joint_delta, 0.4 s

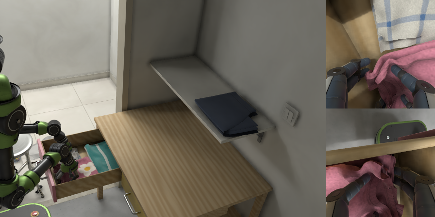R joints -40 -14 105 161 71 46, 320 -37 650, -23 1 -97, -97 5 23, 41, tips 0 -29 146, 12 29 147, -12 29 147. L joints -14 -20 108 20 -62 171, 322 93 649, -28 -18 -94, 89 -41 -19, 41, tips 0 30 146, 12 -29 147, -12 -29 147. Torso joints 547. Base. Camera 53 -1356 2104, 43 69 -58, 88 -46 10

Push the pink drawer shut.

R497528480497560518507t500496500i500503500m500504500 L502517493497457502508t500504500i500496500m500496500 B500500500
